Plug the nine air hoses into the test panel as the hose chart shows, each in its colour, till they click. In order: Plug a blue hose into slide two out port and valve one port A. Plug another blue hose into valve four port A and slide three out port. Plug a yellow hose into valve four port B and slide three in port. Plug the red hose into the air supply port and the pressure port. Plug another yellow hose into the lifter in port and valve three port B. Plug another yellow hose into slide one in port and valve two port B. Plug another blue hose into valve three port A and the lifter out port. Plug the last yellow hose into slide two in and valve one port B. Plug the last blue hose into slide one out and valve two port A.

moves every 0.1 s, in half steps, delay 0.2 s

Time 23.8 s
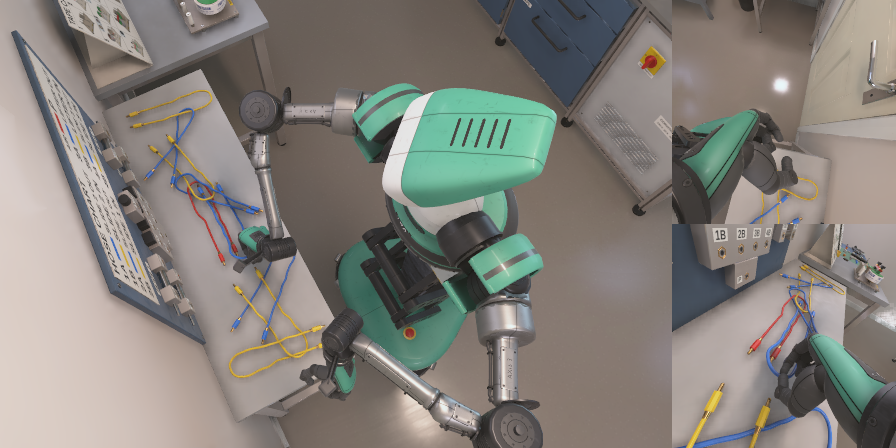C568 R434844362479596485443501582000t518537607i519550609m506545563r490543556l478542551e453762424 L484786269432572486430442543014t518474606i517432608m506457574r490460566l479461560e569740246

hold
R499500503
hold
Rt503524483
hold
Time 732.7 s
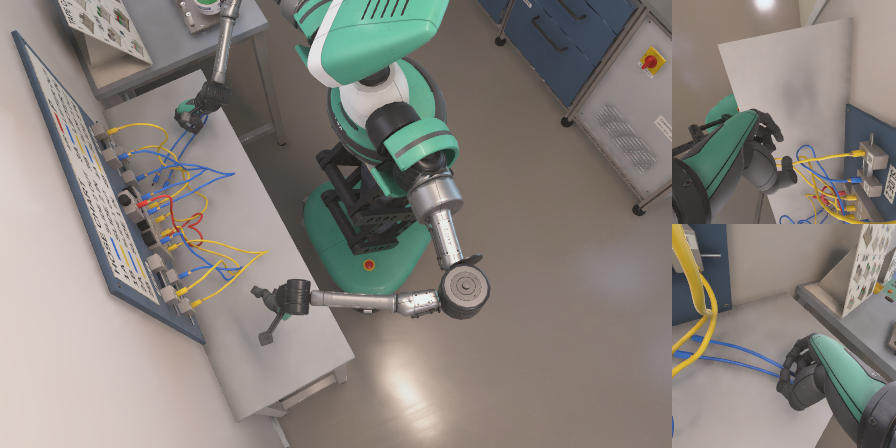C568 R387836455489596473417507556000t518546605i519560607m507545563r490543556l478541551e436757530 L449804328427550547454414520013t518473607i518433608m506456574r490460566l479461560e556752311

R519412447481512486500 L470464621549482473500
R517402456479512485500 L468462621549482473500e432482498
R513396464479514485500i504480488 L468462621549482473500e435482501
R510388472476516484500 L468462621549482473500
R509386479473516483500 L470464621551480472500
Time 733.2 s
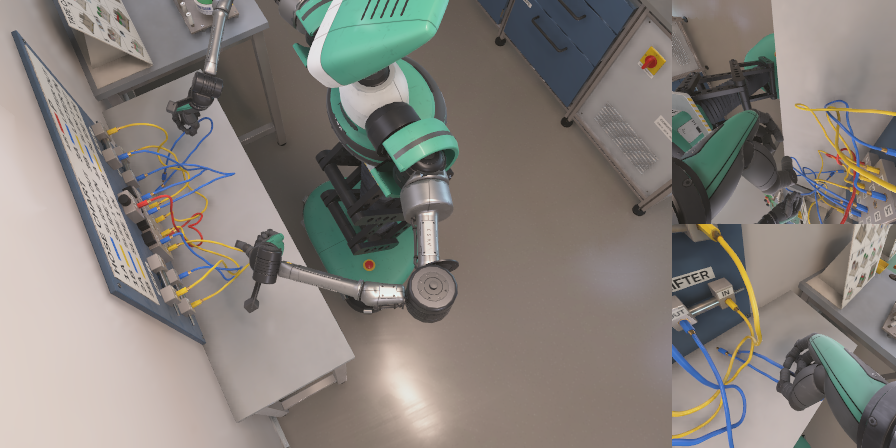C568 R392813442496591458425525561000t518546605i518560607m507545563r490543556l478541551e434751528 L441794359430545555435428477013t518473607i518433608m506456574r490460566l479461560e539747310

R506382482473518483500 L470462621552480474500
R507382484474518485500t504520484e508472503 L469462619550480475500
R507380484472518485500i505480487e507470501 L467462620550480475500
R507380484472518485500 L466462618550480475500
R507384484472520485500 L469466614548482476500e443522515
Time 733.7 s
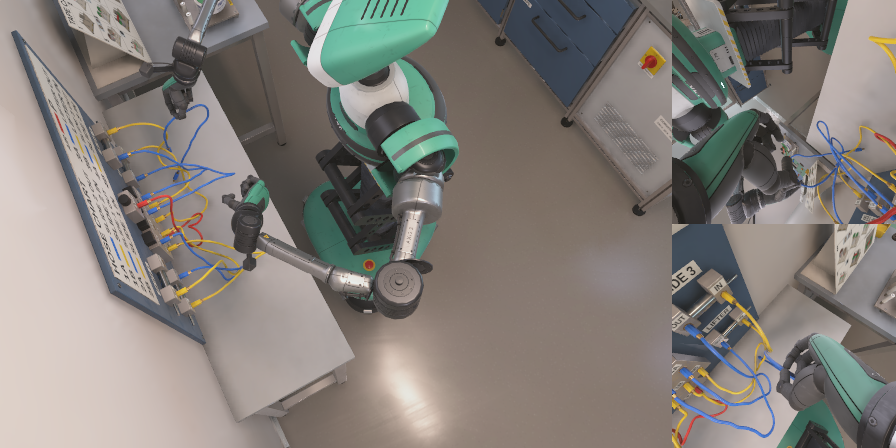C568 R393784436499579439440548564000t518545606i518560607m507545563r490543556l478541551e436745529 L433784389429537560429462441013t518473607i518433608m506456574r490460566l479461560e524748312

R506380482473520487500 L472466605545482477500e447518518
R507382484471520488500 L477474585535486481500
R508382484471520488500 L484480561528488489500
R508384484471520488500 L491488532516494496500
R508384482471520488500e497464482
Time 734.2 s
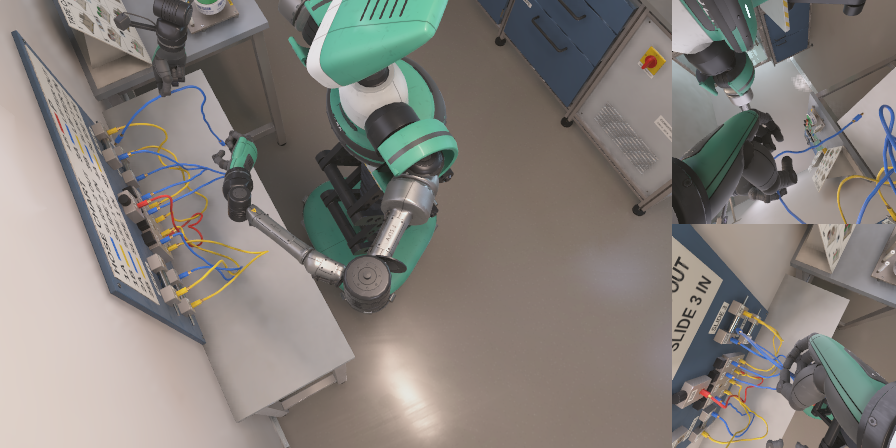C568 R395754431495563422458569559000t518545606i518560607m507545563r490543556l478541551e435739526 L427777413428530562434498425013t518473607i518433608m506456574r490460566l479461560e511753317

R506384482472522490500t504521483e498460479
R507386484472520490500e498464479 L499500498
R508404488477518492500e498470479
R504426490482514494500e499474483
R502458495490508498500
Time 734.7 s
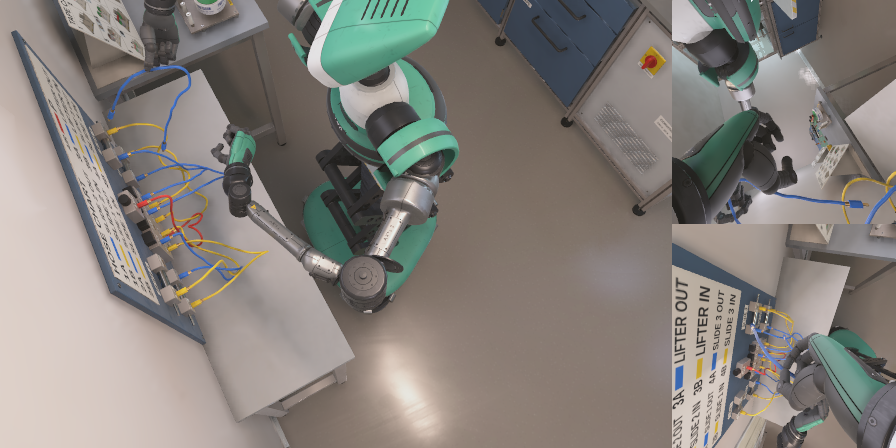C568 R396724427484544412475585547000t518545606i518560607m507545563r490543556l478541551e434730521 L426777414427529562435500424013t518473607i518433608m506456574r490460566l479461560e510753317

R501484497
hold
R500500500498500501500
hold
hold
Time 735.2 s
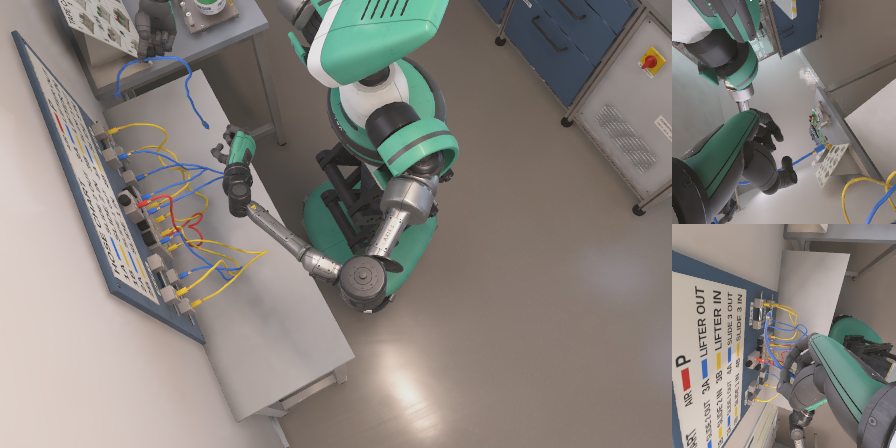C568 R396720426482541410477587544000t518545606i518560607m507545563r490543556l478541551e434728520 L426777414427529562435500424013t518473607i518433608m506456574r490460566l479461560e510753317

hold
hold
hold
hold
hold
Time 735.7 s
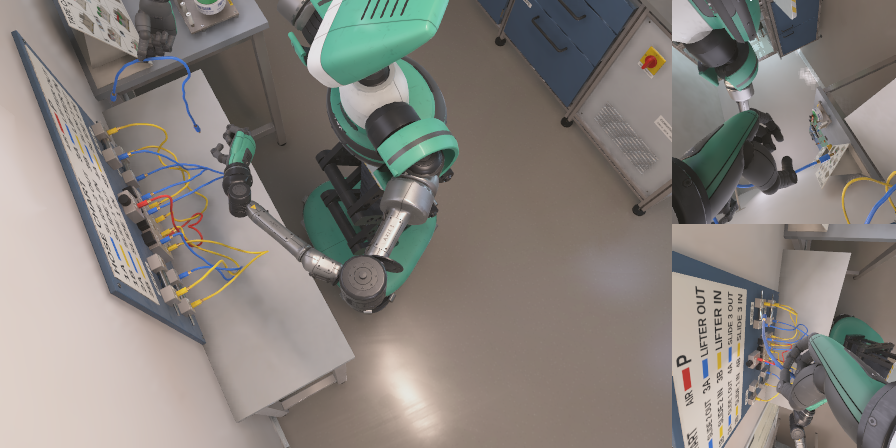C568 R396720426482541410477587544000t518545606i518560607m507545563r490543556l478541551e434728520 L426777414427529562435500424013t518473607i518433608m506456574r490460566l479461560e510753317

hold
hold
hold
hold
hold
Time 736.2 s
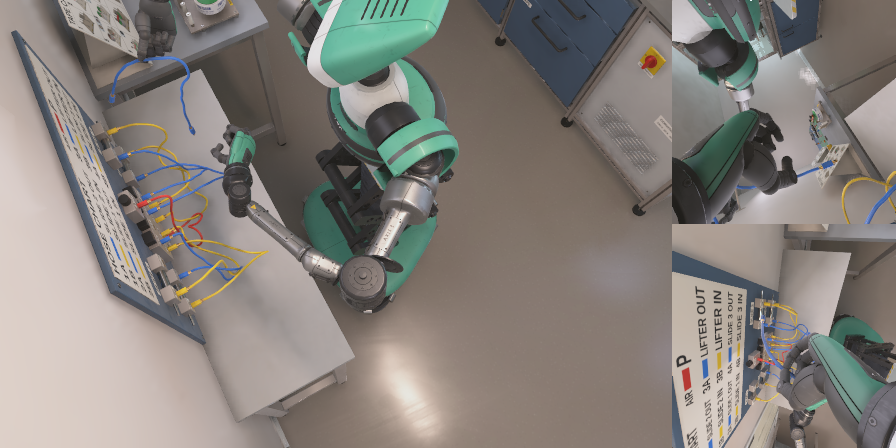C568 R396720426482541410477587544000t518545606i518560607m507545563r490543556l478541551e434728520 L426777414427529562435500424013t518473607i518433608m506456574r490460566l479461560e510753317

hold
hold
hold
hold
hold
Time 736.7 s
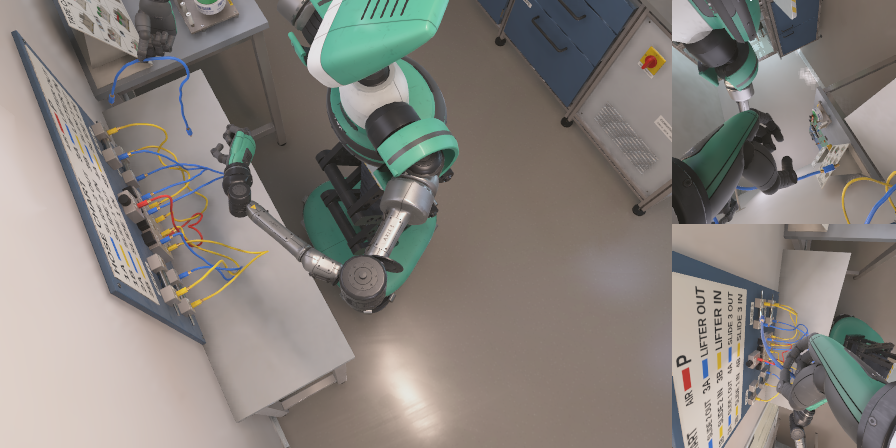C568 R396720426482541410477587544000t518545606i518560607m507545563r490543556l478541551e434728520 L426777414427529562435500424013t518473607i518433608m506456574r490460566l479461560e510753317

hold
hold
hold
hold
hold
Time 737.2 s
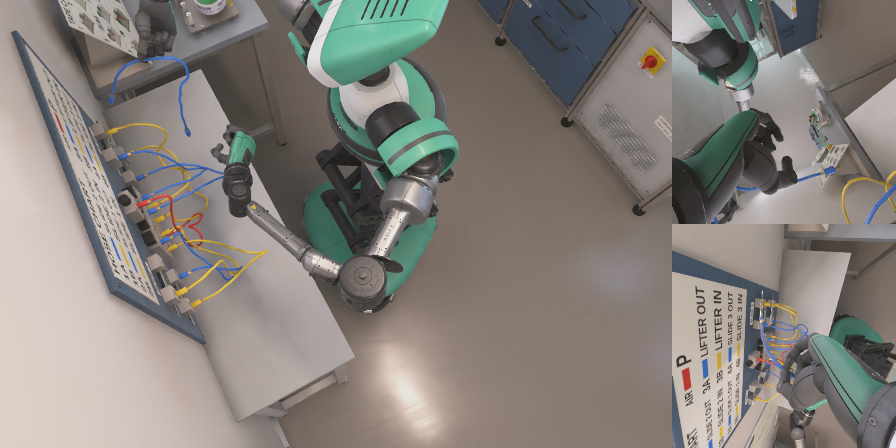C568 R396720426482541410477587544000t518545606i518560607m507545563r490543556l478541551e434728520 L426777414427529562435500424013t518473607i518433608m506456574r490460566l479461560e510753317

hold
hold
hold
hold
L478510509502506504500
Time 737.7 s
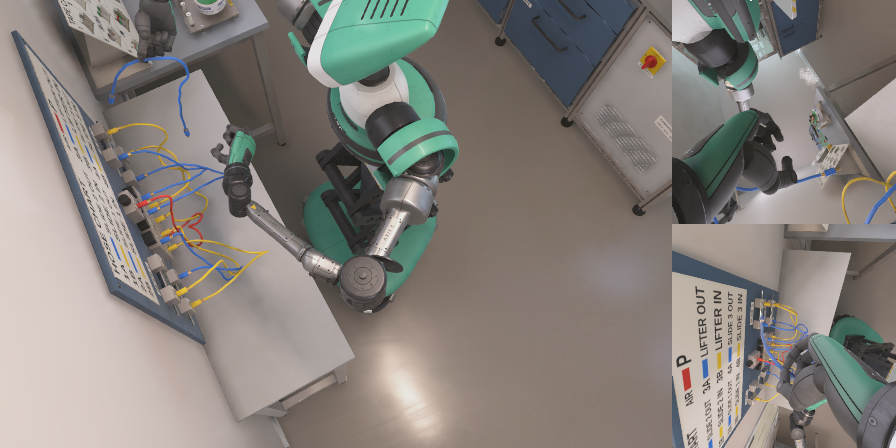C568 R396720426482541410477587544000t518545606i518560607m507545563r490543556l478541551e434728520 L426777414427529562435500424013t518473607i518433608m506456574r490460566l479461560e510753317

L451520518501514508500
L426532526502522510500
L415536529501526513500
L415534529501526513500
L423528529501522513500
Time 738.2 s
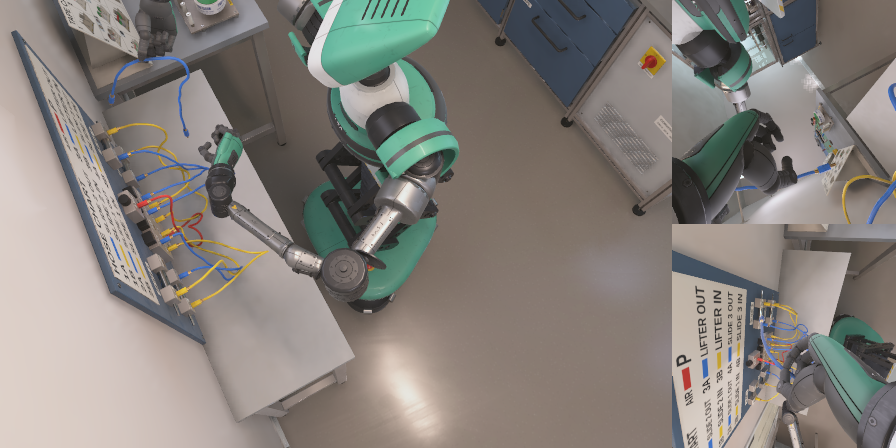C568 R396720426482541410477587544000t518545606i518560607m507545563r490543556l478541551e434728520 L412783420436523574424495435013t518473607i518433608m506456574r490460566l479461560e496760326

L439518530502514510500
L453512532500508506500
L466502533
L474498532
L485496521
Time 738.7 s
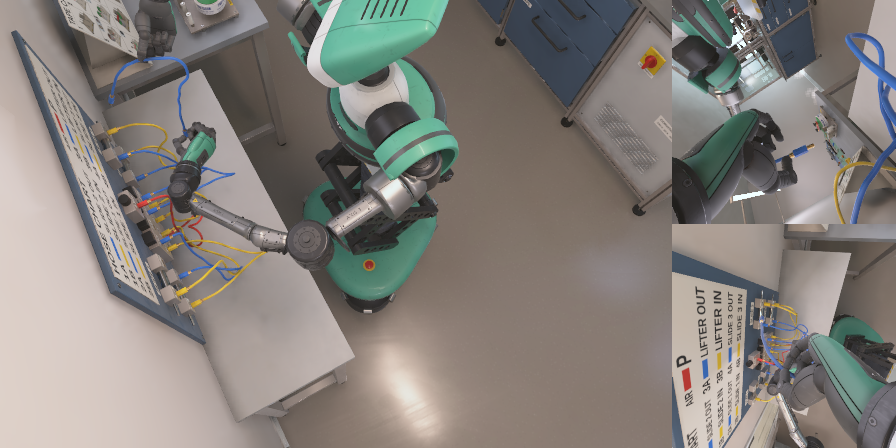C568 R396720426482541410477587544000t518545606i518560607m507545563r490543556l478541551e434728520 L399787427443519580418491444013t518473607i518433608m506456574r490460566l479461560e481764343

hold
hold
hold
hold
L497500503t500497500i500503500
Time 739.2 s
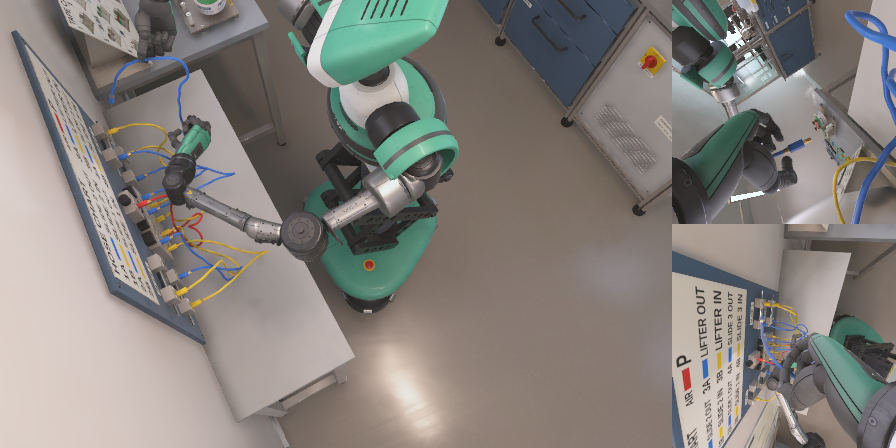C568 R396720426482541410477587544000t518545606i518560607m507545563r490543556l478541551e434728520 L397786430443519580418491443013t518473607i518433608m506456574r490460566l479461560e480764346

L493500505t500497499i500503499
L493500505t501490496i501509496m500500497r500500498l500500498
Lt500497500i500504500m500500499r500501500l501500500
Li500503502m500500501r500500501
Lt499501502i500502503m500500502r500500501l500500501
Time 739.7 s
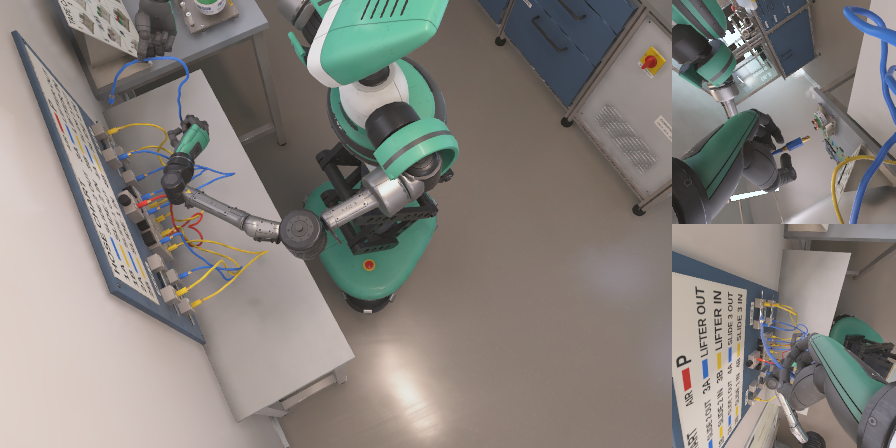C568 R396720426482541410477587544000t518545606i518560607m507545563r490543556l478541551e434728520 L396786431442519580418491443003t518466605i518440606m506456572r490460565l479461559e479764347

Lt500499500i501504500
Lt500497500i501506500
Lt500496500i500506500
Lt500496500i500505500
Li500504499
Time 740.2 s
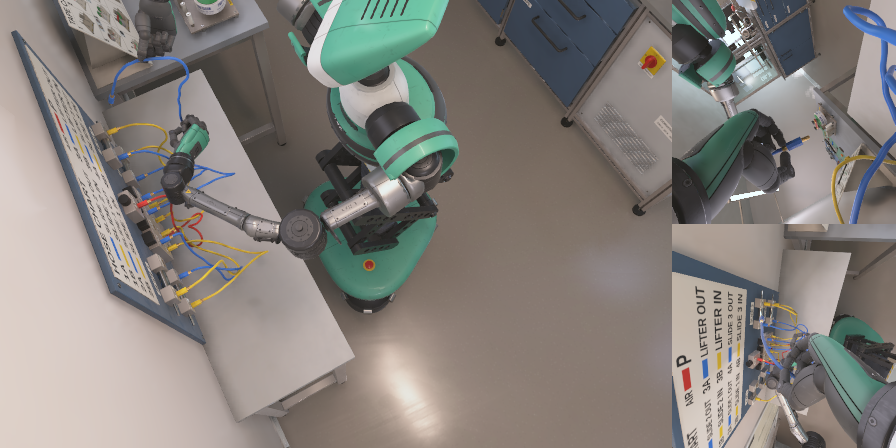C568 R396720426482541410477587544000t518545606i518560607m507545563r490543556l478541551e434728520 L396786431442519580418491443000t517465607i519445608m506456574r490460566l478461560e479764347

Lt501494496i502508495m500500499r500500499l501500499
Lt502487491i503515490m500500497r500500497l501500497
Lt503481487i505520485
Li504519486m500500497r500500497l501500497
Lt502481488m500500497r500500497l501500497
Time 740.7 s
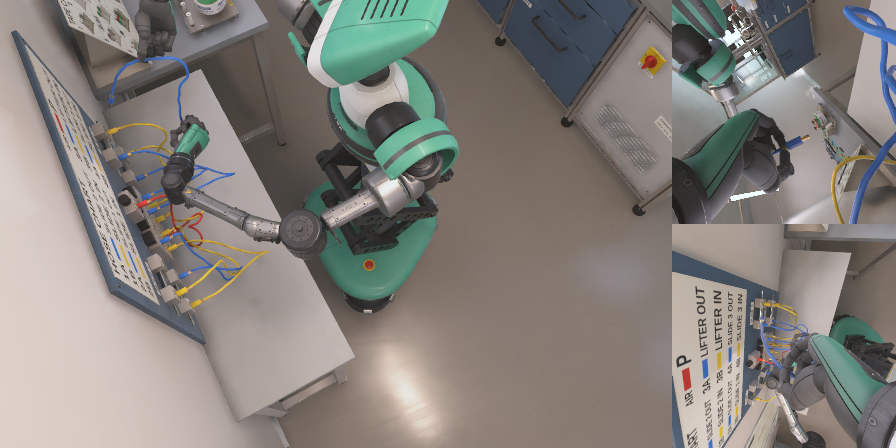C568 R396720426482541410477587544000t518545606i518560607m507545563r490543556l478541551e434728520 L396786431442519580418491443000t518463605i519447607m506456572r490460564l479461557e479764347

Lm500500497
Lt502481488i504519486m500500497r500500497l500500498
Lt502480488m500500497r500500497l500500498
Li504520486m500500497
Lt502480487m500500497r500499498l500499498
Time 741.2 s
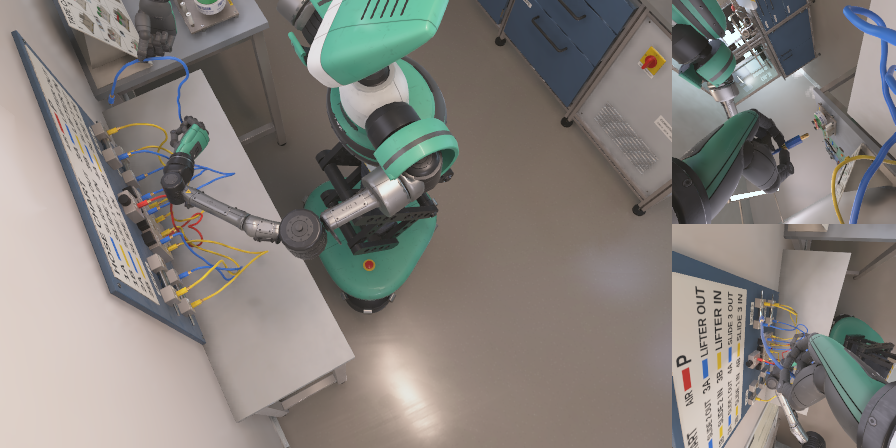C568 R396720426482541410477587544000t518545606i518560607m507545563r490543556l478541551e434728520 L396786431442519580418491443000t518463605i519447607m507456567r490460560l479461554e479764347

Lt502482489i504518488m500500499l500499500
Lt501490495i502508494m500500503r500500502l500500503
Lt499501500i499496499m500502505r500500506
Lt499505502i499491501m500500507l500501506
Lt499506502i499491501r500500504
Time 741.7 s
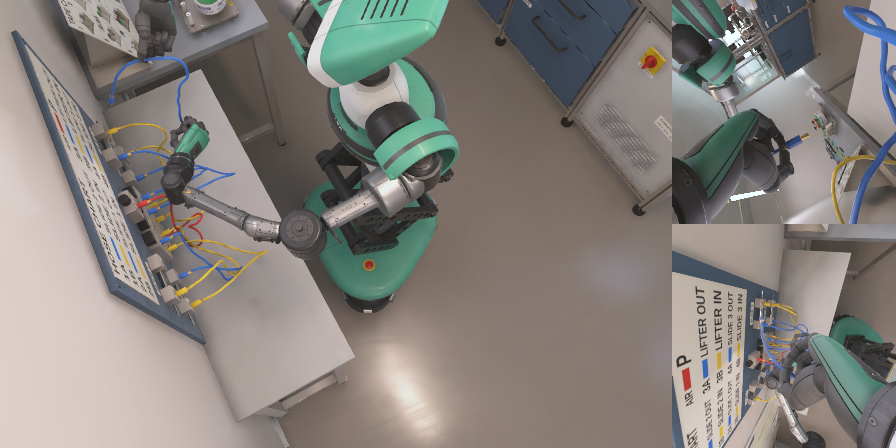C568 R396720426482541410477587544000t518545606i518560607m507545563r490543556l478541551e434728520 L396786431442519580418491443000t518463605i519444607m507458569r490460562l479461555e479764347

Lm500499504l500500503
Lt500501500i500499500r500500502
hold
L501498497t500501500i500501500
L504498494t500501500
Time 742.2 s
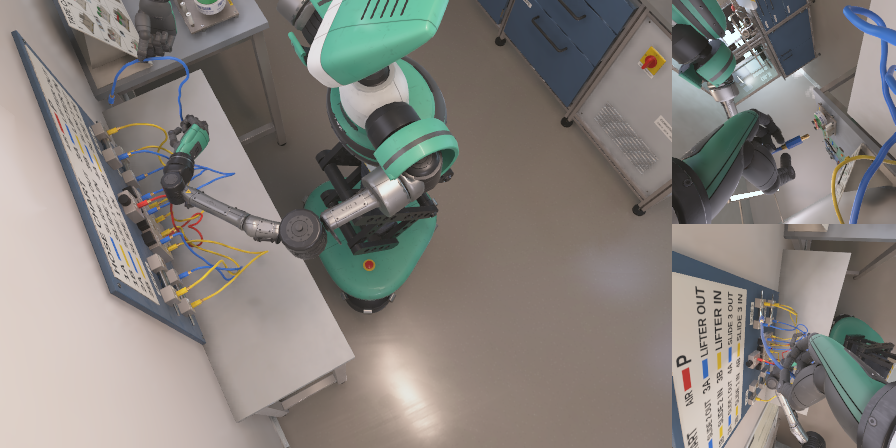C568 R396720426482541410477587544000t518545606i518560607m507545563r490543556l478541551e434728520 L396786431442519580418491443005t517468607i518438608m507457574r490460565l478461559e479764347

Li500499500
hold
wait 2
Lt500495500i500505500
hold
L502500499i500505500
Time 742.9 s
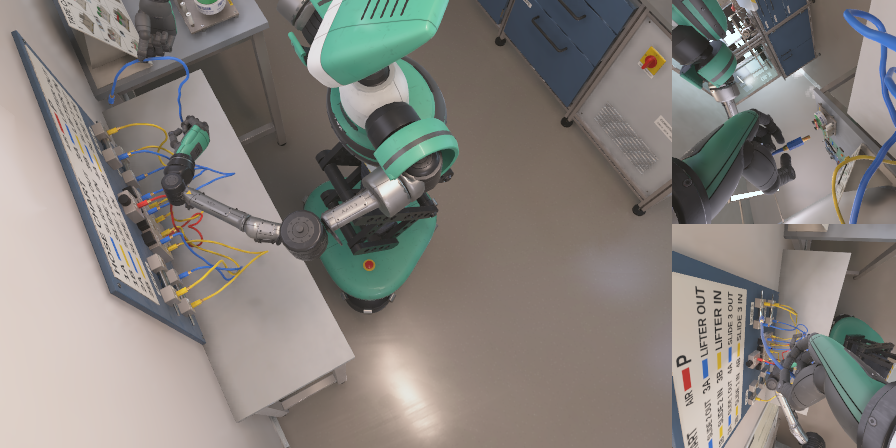C568 R396720426482541410477587544000t518545606i518560607m507545563r490543556l478541551e434728520 L397786430442519580418491443006t517469607i518437608m507457574r490460566l478461559e479764346

Li500505500
Li500505500
Lt500499500i501505500
Lt501498497i501505497
Lt501489494i502511493m500500497r500500498l500500498
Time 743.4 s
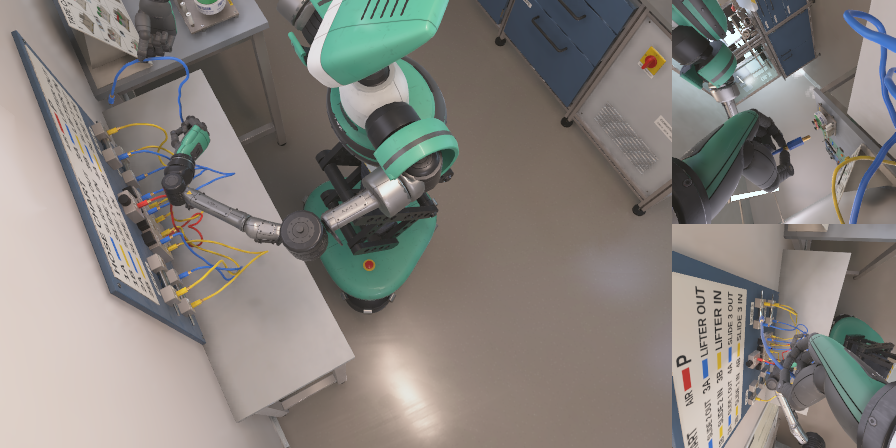C568 R396720426482541410477587544000t518545606i518560607m507545563r490543556l478541551e434728520 L397786430442519580418491443000t517464607i518444609m507457574r490460566l479461559e479764346

Lt502483490i503516489r500500497l501500497
Lm500500497
Li500515490m500500497r500500497l501499497
Lt502483490i502516489m500500497r500500497
Lm500500497l500500498
